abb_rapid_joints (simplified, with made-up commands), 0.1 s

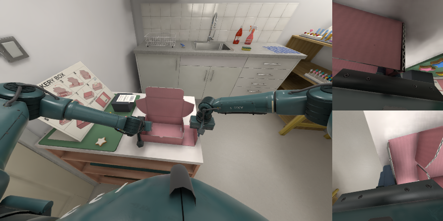R joints 92 26 -121 88 -87 60 -118, 481 -130 19, 0 0 -100, 2 100 0, 0. L joints 86 40 -122 111 -152 58 -79, 503 168 28, 62 -1 -78, 1 100 0, 9. Torso joints 401. Base. Head 6 43. Camera 112 8 534, 72 7 -69, 10 -100 0
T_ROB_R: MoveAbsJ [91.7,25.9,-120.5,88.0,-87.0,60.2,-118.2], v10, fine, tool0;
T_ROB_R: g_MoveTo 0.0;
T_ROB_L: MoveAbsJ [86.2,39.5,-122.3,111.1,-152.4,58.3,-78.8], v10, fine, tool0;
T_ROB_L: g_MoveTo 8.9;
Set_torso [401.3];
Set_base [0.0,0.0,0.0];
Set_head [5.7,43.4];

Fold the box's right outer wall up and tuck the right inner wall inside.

T_ROB_R: MoveAbsJ [91.2,25.4,-120.5,87.1,-87.0,60.1,-118.4], v40, fine, tool0;
T_ROB_L: MoveAbsJ [86.2,39.7,-122.2,111.2,-152.5,58.0,-78.7], v10, fine, tool0;
T_ROB_L: g_MoveTo 6.5;
Set_base [0.0,0.1,0.0];
